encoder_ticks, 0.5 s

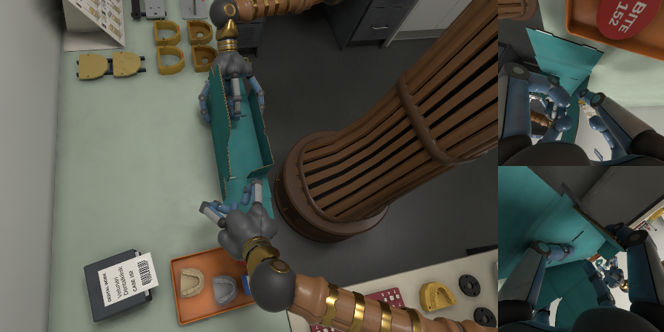R joints 68 30 -86 96 80 -78 -72, 595 -77 881, -1 80 -60, -2 60 80, 31, tips 0 -30 179, 76 -6 184, 0 20 179, -83 -3 179. L joints 67 62 -101 93 102 -61 -101, 652 218 916, 4 -69 -72, 47 65 -59, 15, tips 0 0 179, 35 0 132, 0 -34 132, -35 0 132. Torso joints 439. Base. Camera 743 398 1624, -19 -37 -91, -97 20 12
2823,2390,1072,3145,2963,1157,1229,31,0,-30,179,76,-6,184,0,20,179,-83,-3,179,2810,2758,898,3104,3214,1358,902,15,0,0,179,35,0,132,0,-34,132,-35,0,132,439,0,0,2048

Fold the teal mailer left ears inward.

2829,2381,1074,3133,2977,1157,1213,38,0,-38,180,73,-6,184,0,20,180,-74,-2,180,2738,2714,921,3027,3205,1410,843,15,0,0,179,35,0,132,0,-34,132,-34,0,132,438,0,0,2048
